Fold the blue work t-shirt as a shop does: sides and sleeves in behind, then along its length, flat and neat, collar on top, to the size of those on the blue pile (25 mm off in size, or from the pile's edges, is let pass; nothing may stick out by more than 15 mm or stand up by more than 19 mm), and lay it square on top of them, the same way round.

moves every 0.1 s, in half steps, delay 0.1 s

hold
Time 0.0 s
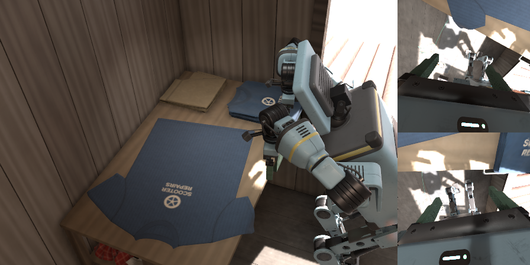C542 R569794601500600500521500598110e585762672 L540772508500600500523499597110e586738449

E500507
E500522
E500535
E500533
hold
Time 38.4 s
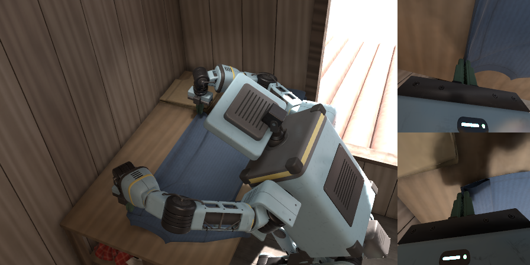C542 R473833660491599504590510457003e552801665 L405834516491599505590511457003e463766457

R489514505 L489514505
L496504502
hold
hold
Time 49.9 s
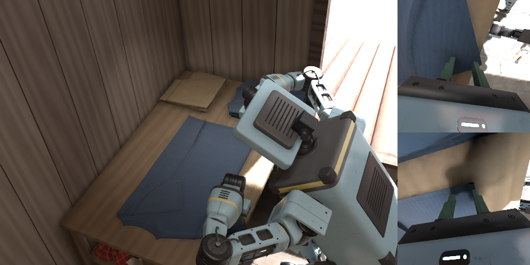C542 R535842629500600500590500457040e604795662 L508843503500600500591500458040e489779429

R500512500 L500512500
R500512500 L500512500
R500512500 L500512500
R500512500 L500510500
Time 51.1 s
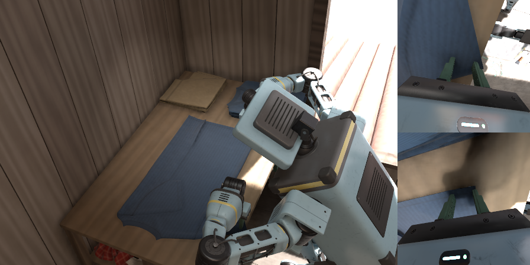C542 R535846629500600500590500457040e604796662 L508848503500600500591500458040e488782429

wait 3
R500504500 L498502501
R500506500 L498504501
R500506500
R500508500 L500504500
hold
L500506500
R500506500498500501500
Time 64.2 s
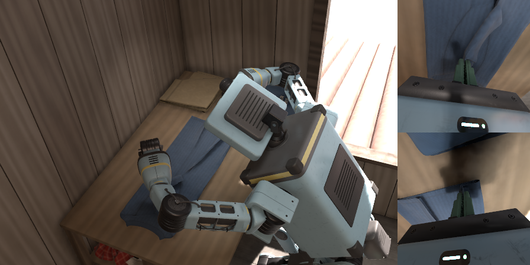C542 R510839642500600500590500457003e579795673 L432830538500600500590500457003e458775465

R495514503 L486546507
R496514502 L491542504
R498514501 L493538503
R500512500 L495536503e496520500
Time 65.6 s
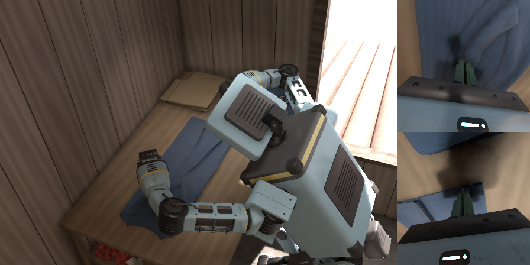C542 R509844642500600500590500457009e579797673 L429845540500600500590500457009e456783468

R493496503 L492496506
R493494503 L493494503
R491490504 L493490503
R490486502 L491486504
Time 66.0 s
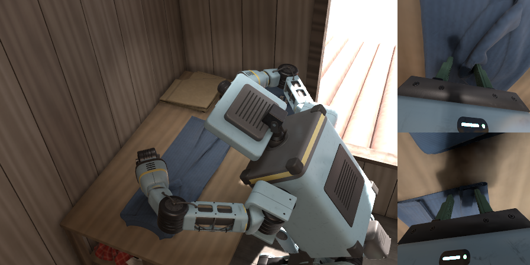C542 R508843643500600500590500457049e578797673 L427844541500600500590500457049e456783469

R490482502 L491482504
R493478503 L495478503
R496476502 L496474502
R498476501 L498476501
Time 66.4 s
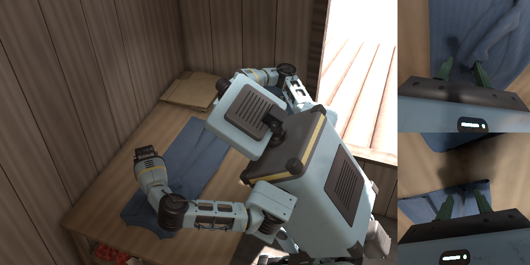C542 R506839644500600500590500457049e576795673 L426840542500600500590500457049e456781471

R498478501e496482497 L498478501
R500486500e499486498 L500486500
hold
hold
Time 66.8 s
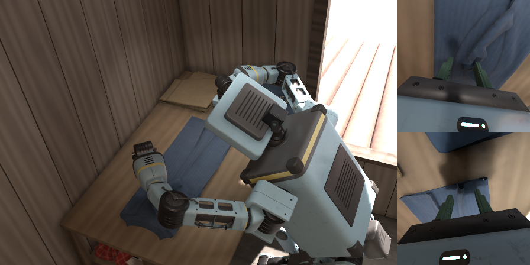C542 R505835644500600500590500457049e575793672 L425835542500600500590500457049e457778471

hold
hold
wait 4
R497500499 L498500496
R495500494 L498500492 B500498499
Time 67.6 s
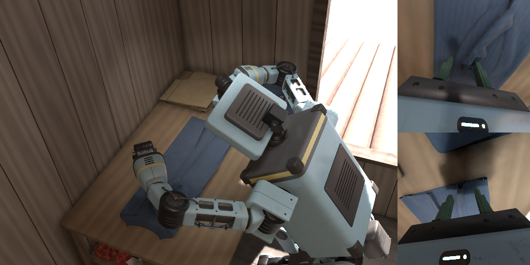C542 R506835644500600500590500457049e575793672 L425836542500600500590500457049e457779471

R494500487 L498500486500498500500 B501496497
R493500486500498500500 L496500482 B501495496
R490502483 L496500478500498500500 B502494495
R487500477500498500500 L495500471e501508475 B502492494
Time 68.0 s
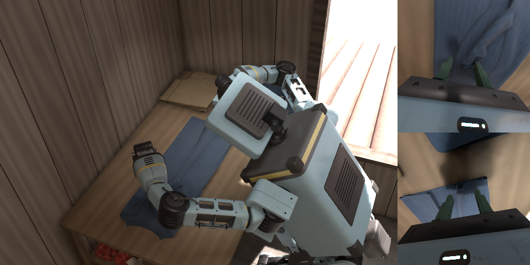C542 R506835644500600500590500457049e575793673 L425836541500600500590500457049e457779471

R485500474500496500500 L495500467500498500500 B502491493
R484500472 L496502464500496500500 B502490493
R481498467500496500500 L495498458500496500500 B503489492
R479500463 L492500453500496500500 B503487491
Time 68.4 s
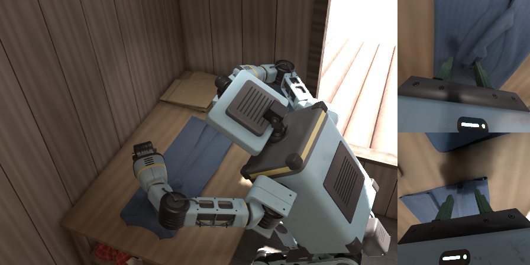C542 R505835644500600500590500457049e573793676 L425836541500600500590500457049e457780471

R478502462500496500500 L491502453500496500500 B503486490
R478502462500496500500e464492487 L494502449500496500500 B503486490
R476500459500496500500e463490486 L493500445500496500500 B503485489
R472498454500496500500e459490484 L491500441499496498500 B503485489
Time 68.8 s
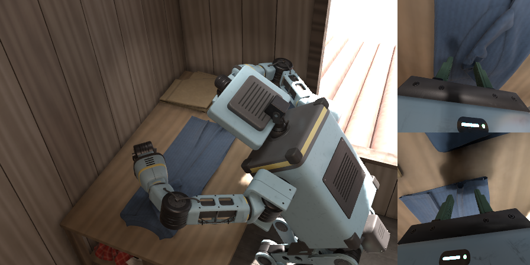C542 R505835644500600500590500457049e572792680 L425836541499600500590501457049e459780471

R475500455500494500500 L490498444499496498500 B504484488
R474502455 L490502441500494500500 B504484488
R473500453500496500500 L491500441 B504484488
R473500451498494501500 L491500438500496500500 B504483488
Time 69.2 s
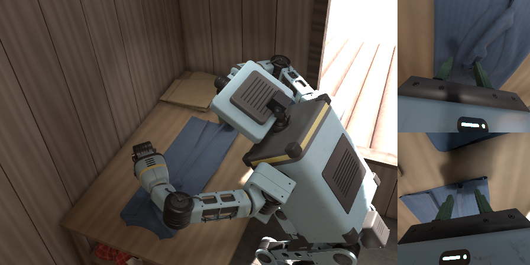C542 R505835644500600500590500457049e569790683 L425836541500600500590500457049e461782473

R473500451498494501500 L491500438500494500500 B504483488
R474502455500496500500 L490500442 B503484488
R474500455500496500500 L490500443500496500500e515516460 B503484488
R475498454500496500500 L491500442500496500500e514518463 B503484488
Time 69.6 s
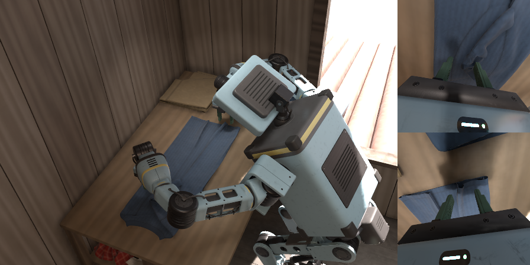C542 R505835644500600500590500457049e567790686 L425836541500600500590501457049e464783474

R476500456500496500500 L493502445499494498500 B504485489
R478502459500494500500 L493500450 B504486490
R476500461 L491500451500496500500 B503487490
R478498464500496500500 L493500454500496500500 B503487490
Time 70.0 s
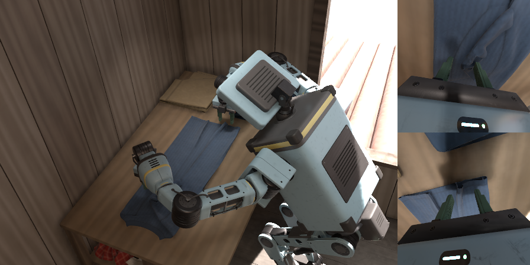C542 R505835643501600500590499457049e566789688 L425836541500600500590500457049e467786477

R481498467 L495500457500496500500 B502488491
R484500470500498500500 L493502463 B502489493
R485500472501496502500 L493500466500498500500 B502491493
R485500476e485490486 L495500469500498500500 B502492494
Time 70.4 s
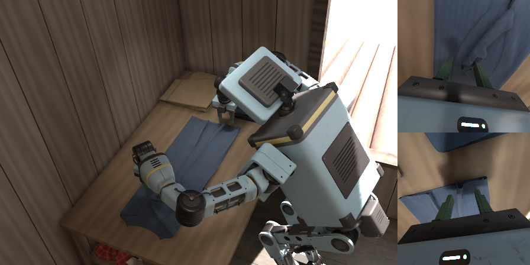C542 R505835644501600500590499457049e565789689 L425836541500600500590500457049e470788479

R489500481498498501500 L495500476500498500500 B502494495
R492500486 L497500482500498500500 B502495496
R494502489 L496500485 B501496497
R495502494 L499502488 B500497498
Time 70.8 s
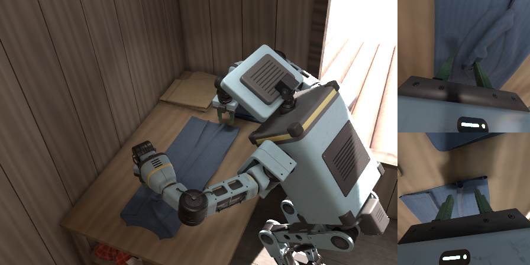C542 R505835643500600500590500457049e565788690 L425835542500600500590500457049e472789481

R499500496
hold
hold
hold
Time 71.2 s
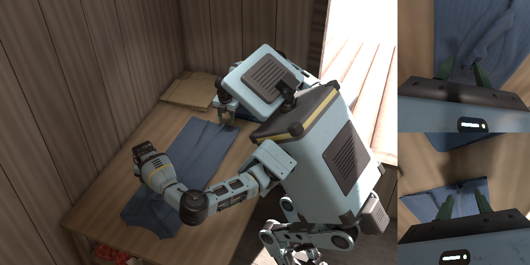C542 R505835643500600500590500457049e565788690 L425836541500600500590500457049e472790481

hold
L504500499500492500500
L510502497500484500500
L515504496500478500500
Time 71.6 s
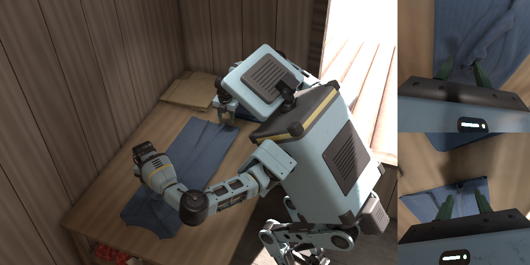C542 R505835643500600500590500457049e565788690 L425836541500600500592500461049e472790481

L518504497500476500500
L518502497500474500500
L520502497500470500500
L522504496500468500500
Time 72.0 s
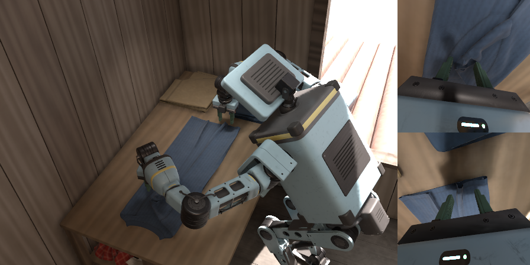C542 R505835643500600500590500457049e565788690 L429836540500600500598500478049e474791478

L522504496500466500500
L523504497500466500500
L525504496500464500500
L525504496500464500500
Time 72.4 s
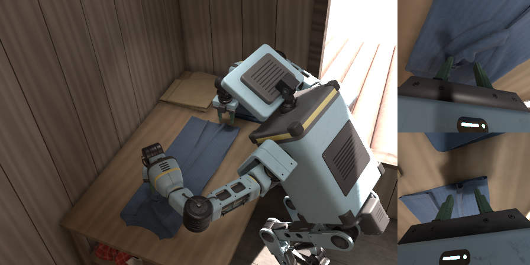C542 R505835643500600500590500457049e565788690 L434837540499600500600501503049e476792476

L525504496502464499500
L525506496502464499500
L524506495500462500500
L524504495499464498500
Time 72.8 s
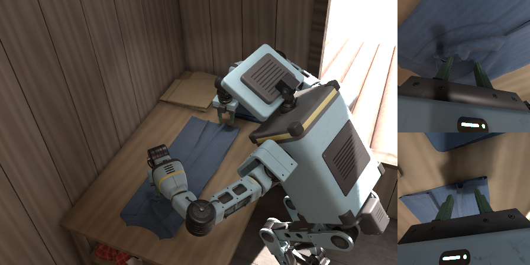C542 R505835643500600500590500457049e565788690 L439838539500600501595500531049e478793473

L522502496499466498500
L522504496500468500500
L520504497500470500500
L520504497500472500500
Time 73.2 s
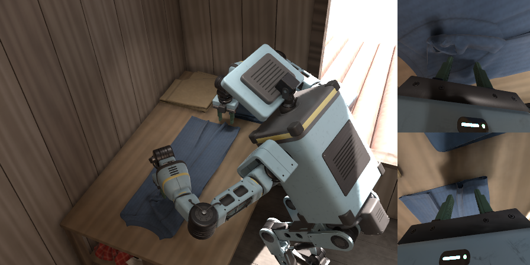C542 R505835643500600500590500457049e565788690 L444839538500600500585500553049e480795471

L518502497500474500500
L515502496500478500500
L512504499500482500500
L507518500500488500500
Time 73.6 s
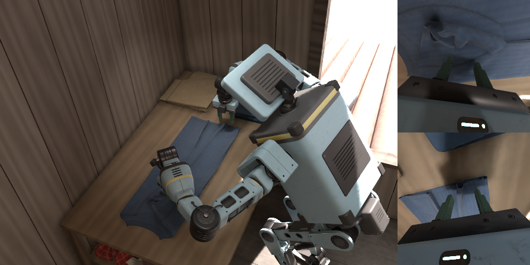C542 R505835643500600500590500457049e565788690 L448839537500600500573500568049e481796469

L503530500
L497530502
L492518506
L488508511
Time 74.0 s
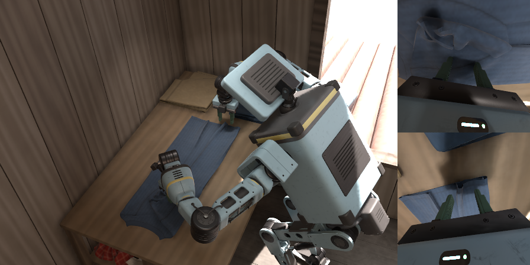C542 R505835643500600500590500457049e565788690 L448845538500600500571500571049e482797468

L485504516
L482500519
L480500520
L480498520e482494519
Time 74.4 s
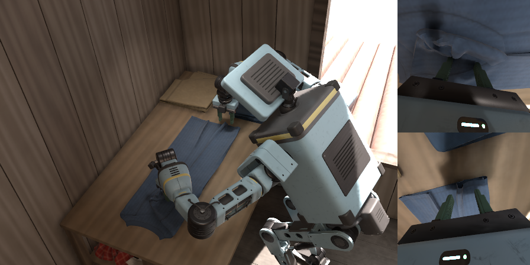C542 R505835643500600500590500457049e565788690 L445845541500600500571500570049e479795471

L480498520
L479500521
L477500523
L479500521
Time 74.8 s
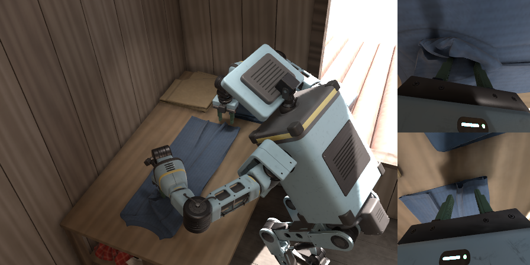C542 R505835643500600500590500457049e565788690 L440845546500600500571500570049e475793476

L479500521
L476500521503500508500
L473500523507500512500
L475500524506500511500
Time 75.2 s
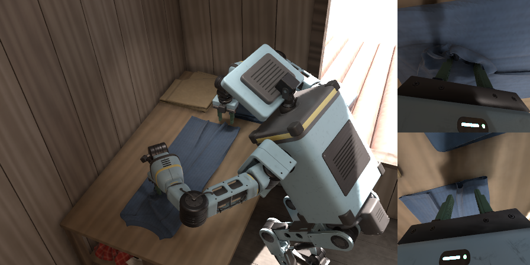C542 R505835643500600500590500457049e565788690 L435845550497600501571501570049e472791481

L478500524
L477500523
L475500524
L477500523
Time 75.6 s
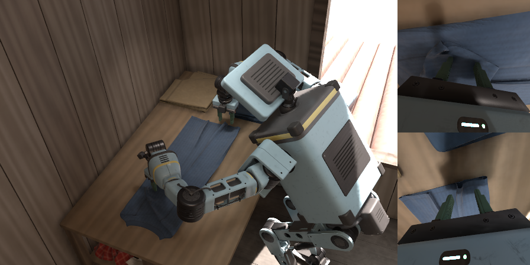C542 R505835643500600500590500457049e565788690 L430845555494600503571502570049e470789485

L477500523
L479500521
L480496520e488500524
L483488518
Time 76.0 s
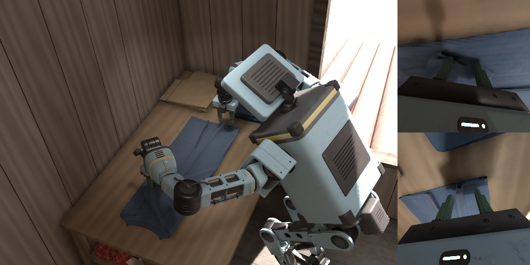C542 R505835643500600500590500457049e565788690 L425846560494600503571502570049e467787491

L487480512
L493466508
L498456501
L508450491
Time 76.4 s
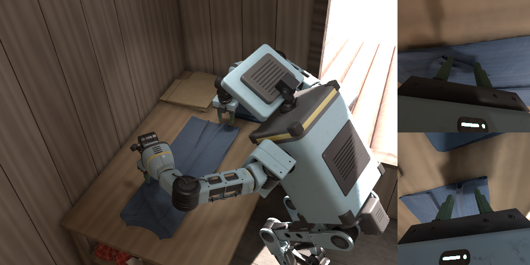C542 R505835643500600500590500457049e565788690 L423840562494600503571502570049e466786494

L515448486
L512466489
hold
hold
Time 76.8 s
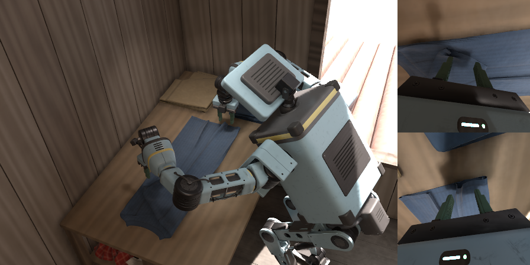C542 R505835643500600500590500457049e565788690 L425831560493600503571502570049e467783492

hold
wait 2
L499498496
L498496494500498500500
L497494490498496501500
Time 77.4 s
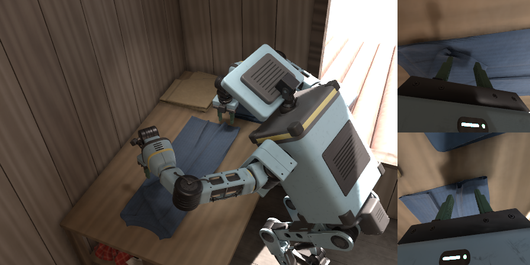C542 R505835643500600500590500457049e565788690 L425832560493600503571502570049e467783492

L496494485498496501500
L495492484498496501500
L494490479498494501500e507492490
L493488475500492503500e511490484
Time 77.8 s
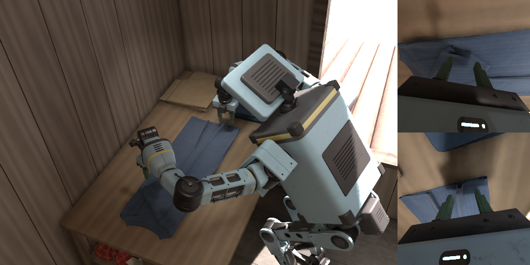C542 R505835643500600500590500457049e565788690 L424830557493600502569504572049e468783491

L494488472500492503500e511490484
L494490469498490501500e511492484
L495488466498488501500e511492484
L495486464498488501500e514494479
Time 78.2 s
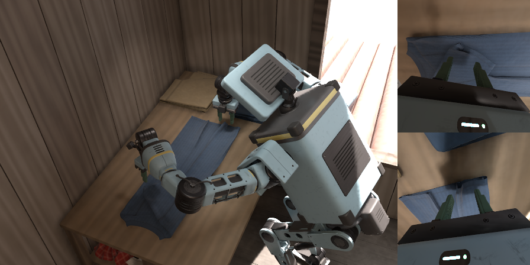C542 R505835643500600500590500457049e565788690 L423828552491600501564505577049e470781487

L495486461500488503500e514494479
L497488460501488502500e518496474
L496488458500488500500e517494477
L497490457500486500500e517496477
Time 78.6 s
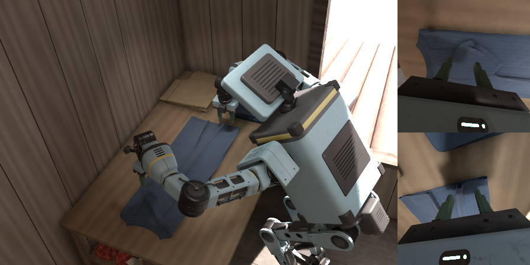C542 R505835643500600500590500457049e565788690 L422825543490599500557506582049e474780482

L499492456500484500500e518504474
L501494454502484499500e519504473
L503496455502484499500e519506473
L505496456504486499500e519510473
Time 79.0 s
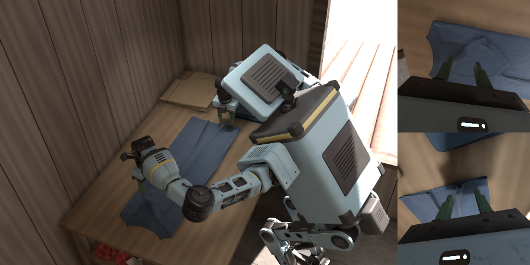C542 R505835643500600500590500457049e565788690 L421823534490600499548505588049e477780477

L506500458503486498500e521514471
L508504461505484496500e516512478
L509506466505486496500e516516478
L509510468506486495500e516520478
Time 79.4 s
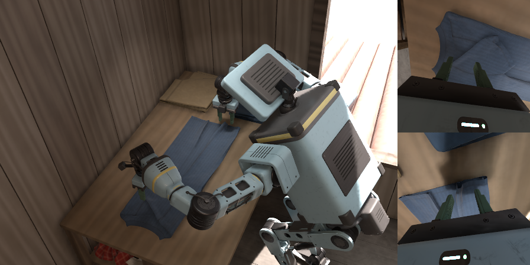C542 R505835643500600500590500457049e565788690 L423823525491600501537502593049e482783471

L509512473505488494500e514524479
L510514477507488492500e511522484
L512518483507490492500e512528483
L513520490508490494500e509532486
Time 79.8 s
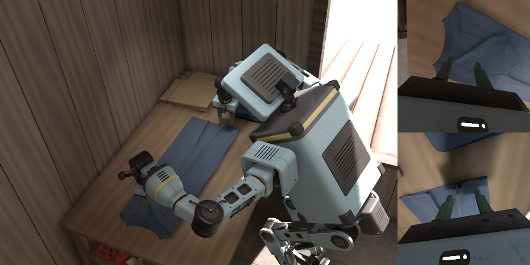C542 R505835643500600500590500457049e565788690 L425825519495600506528496596049e484788467

L512520496510492493500e506530491
L513520500508494491500e504526495
L512520506508494491500e498534497
L511518514507496492500
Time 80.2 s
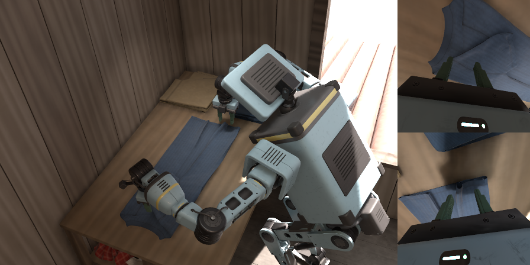C542 R505835643500600500590500457049e565788690 L427830517500599512522488597049e486795465

L511518522507498492500
L511518524507500492500e490528507
L510512530507502492500e487520510
L511510534507502492500e487520512
